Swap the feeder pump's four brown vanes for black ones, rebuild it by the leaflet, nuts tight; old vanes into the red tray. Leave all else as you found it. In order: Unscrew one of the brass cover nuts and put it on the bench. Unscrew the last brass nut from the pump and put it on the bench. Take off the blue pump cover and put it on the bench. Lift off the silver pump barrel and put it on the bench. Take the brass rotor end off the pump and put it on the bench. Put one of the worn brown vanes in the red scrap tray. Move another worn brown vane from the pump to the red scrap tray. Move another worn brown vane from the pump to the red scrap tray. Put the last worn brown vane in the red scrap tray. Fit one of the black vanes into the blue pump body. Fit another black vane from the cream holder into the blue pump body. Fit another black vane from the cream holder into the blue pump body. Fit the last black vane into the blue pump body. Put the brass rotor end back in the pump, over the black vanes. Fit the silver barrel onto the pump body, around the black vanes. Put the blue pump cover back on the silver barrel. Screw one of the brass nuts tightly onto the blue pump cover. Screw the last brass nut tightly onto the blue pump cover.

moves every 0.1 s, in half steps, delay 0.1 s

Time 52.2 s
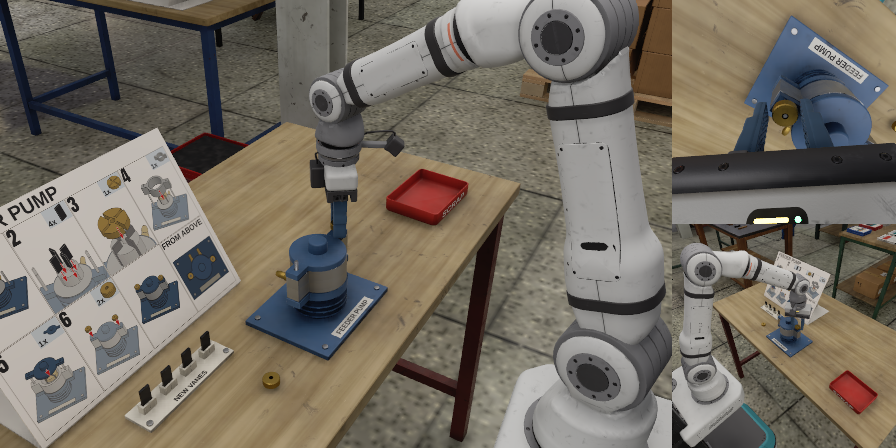C533 R505652478500600501489501401033e567552422

R500500500500570500500
hold
R500500500500504500500
R500498500500500500467
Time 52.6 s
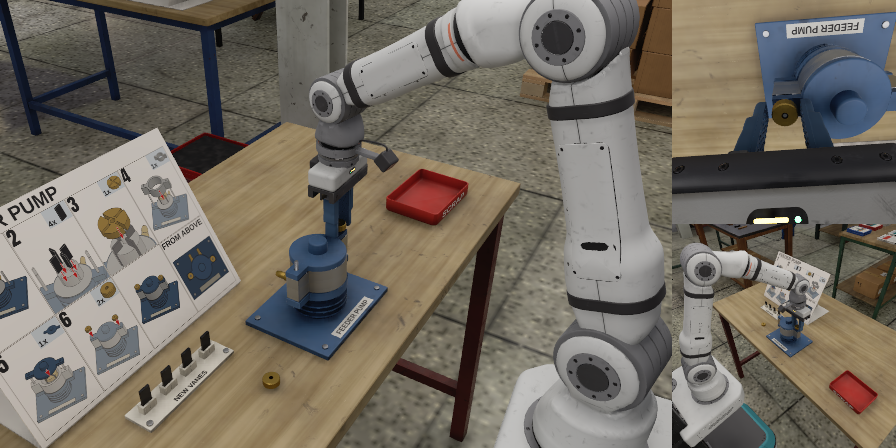C533 R505652478500600501450501414033e566552422

hold
R500500500
hold
R502500500500492500500
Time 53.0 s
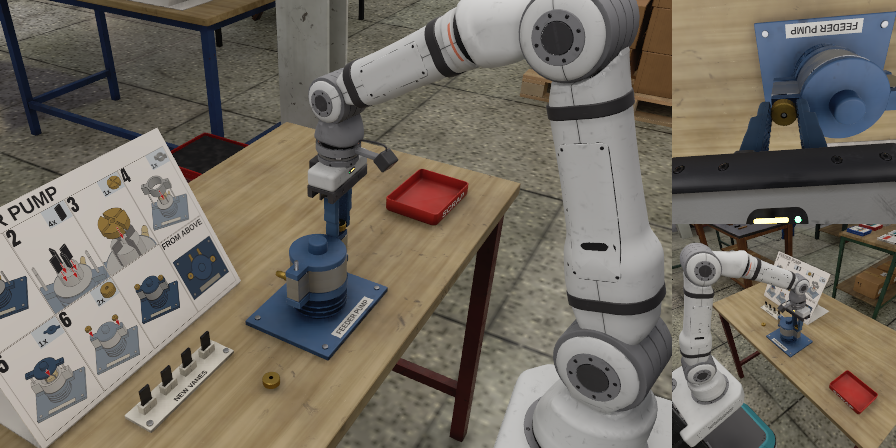C533 R505652478500600501449501414025e566552422

R502500500500454500500
R502500500500410500500
R502500500500386500500
R502500500500382500500
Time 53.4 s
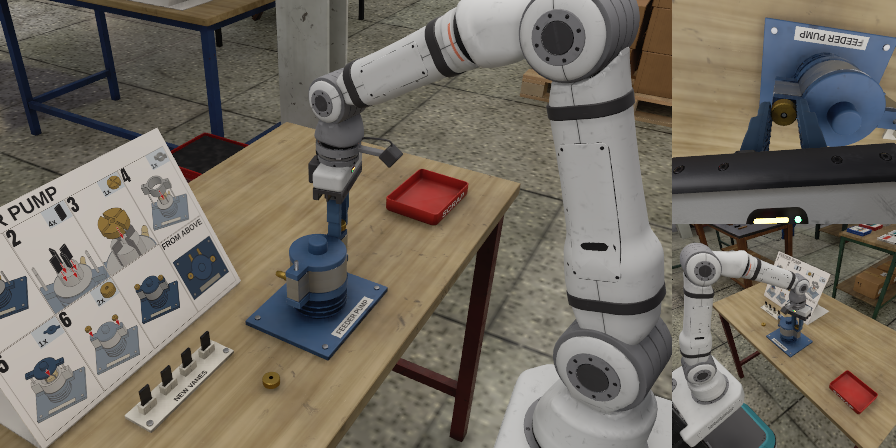C533 R505652478500600501488501401025e567552422

R502500500500382500500
R502500500500380500500
R501500502500380500500
R501500502500380500500
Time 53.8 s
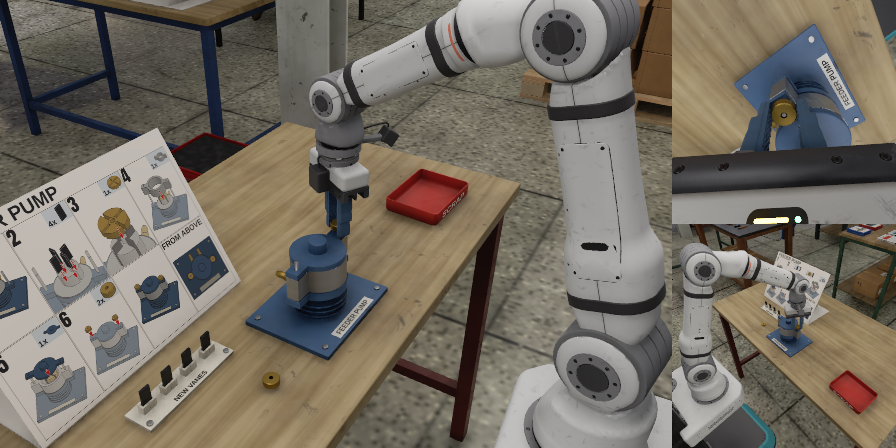C533 R505652478500600501566501425025e567552421

R501500502500382500500
R501500502500382500500
R501500502500380498500
R501500502500380498500
